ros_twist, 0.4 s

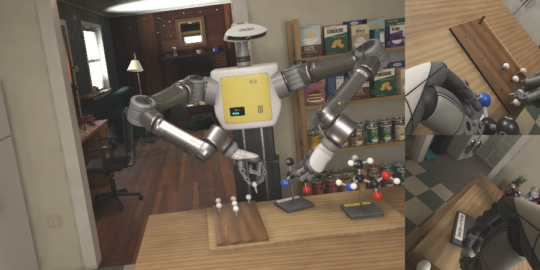R 496 29 120, 0 11 -99, -26 96 10, 13, tips 16 34 134, 26 63 136, 7 63 135, -11 46 60. L 525 195 159, -65 -57 -51, -75 35 56, 13, tips 16 -36 135, 25 -65 135, 7 -65 136, -11 -43 71. Base. Camera 2174 164 648, -97 -18 -19, -16 98 -12

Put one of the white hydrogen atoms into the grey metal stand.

right_twist: {linear: {x: -0.049, y: 0.048, z: 0.050}, angular: {x: 0.36, y: -0.41, z: 0.47}}
right_gripper: {position: 0.000}
right_thumb: {thumb_x: 0.000, thumb_y: 0.000, thumb_z: 0.000}
right_index: {index_x: 0.000, index_y: 0.000, index_z: 0.000}
right_middle: {middle_x: 0.000, middle_y: 0.000, middle_z: 0.000}
right_ring: {ring_x: 0.000, ring_y: 0.000, ring_z: 0.000}
left_twist: {linear: {x: 0.000, y: 0.000, z: 0.000}, angular: {x: 0.00, y: 0.00, z: 0.00}}
left_gripper: {position: 0.013}
left_thumb: {thumb_x: 0.000, thumb_y: 0.000, thumb_z: 0.000}
left_index: {index_x: 0.000, index_y: 0.000, index_z: 0.000}
left_middle: {middle_x: 0.000, middle_y: 0.000, middle_z: 0.000}
left_ring: {ring_x: 0.000, ring_y: 0.000, ring_z: 0.000}
cmd_vel: {linear: {x: 0.000, y: 0.000}, angular: {z: 0.000}}
